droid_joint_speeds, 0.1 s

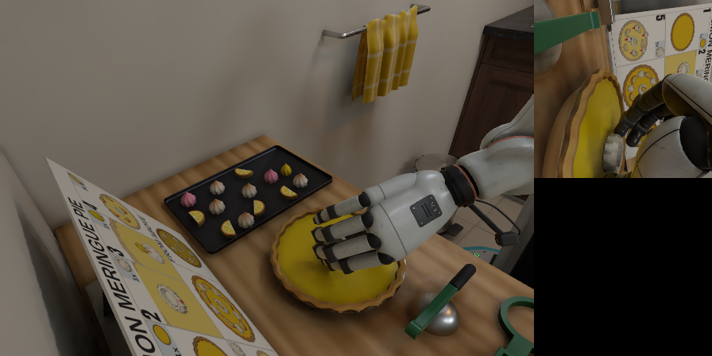R joints 21 24 124 43 -41 -63, 626 -326 914, 11 -75 -66, 99 2 14, 48, tips 20 31 177, 30 102 178, 6 100 178, -18 96 173, -39 98 155. Torso joints 517. Camera 991 -122 1370, -56 -57 -60, -68 73 -6

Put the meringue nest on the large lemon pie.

[0.00, 0.00, 0.00, 0.00, 0.00, 0.00, 0.60, 0.004, -0.029, 0.000, 0.000, 0.020, 0.000, 0.000, 0.024, 0.000, 0.000, 0.029, 0.000, 0.000, 0.029, 0.000, 0.000]
